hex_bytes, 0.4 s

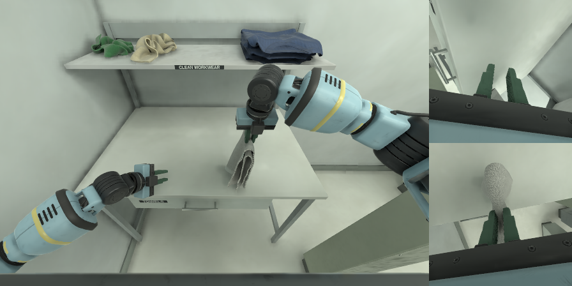R 121 353 397, 0 98 18, 100 0 -1, 11. L -205 526 369, 42 64 64, 0 -71 71, 22. Base. Head 0 43. Camera 1414, 0 68 73, 100 0 0

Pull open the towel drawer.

800800800800800800F12800800800800800800CD27FA7FF800800800
